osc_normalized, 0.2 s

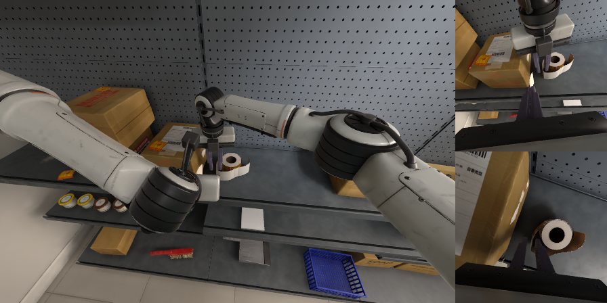R 543 84 954, 9 1 -100, 14 -99 0, 21. L 423 119 1018, 67 12 -73, 9 -99 -8, 0. Base. Head 5 41. Camera 154 7 1370, 75 6 -66, 8 -100 0

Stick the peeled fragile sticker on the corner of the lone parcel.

[-0.002, 0.001, -0.093, -0.001, 0.002, -0.012, 1.00, -0.078, 0.142, 0.103, 0.100, 0.147, -0.119, 1.00, 0.000, 0.000, 0.000, 0.000, 0.000]
